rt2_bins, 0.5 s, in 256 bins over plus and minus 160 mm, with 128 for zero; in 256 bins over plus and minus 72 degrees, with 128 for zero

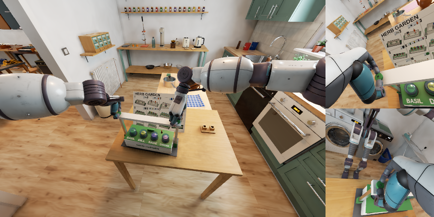R 583 -17 256, 0 -2 -100, -88 47 -1, 7, tips 24 37 132, 26 77 134, 9 54 82. L 605 337 257, -2 1 -100, -96 -27 1, 8, tips 24 -37 133, 26 -77 135, 9 -54 82. Base. Camera 161 11 713, 75 9 -65, 12 -99 0

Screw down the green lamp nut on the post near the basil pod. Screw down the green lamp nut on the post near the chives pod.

0 129 127 128 127 128 62 255 128 128 128 128 126 128 128 129 127 130 128 127 128 128 61 255 128 128 128 128 128 128 128 127 127 128 128 128
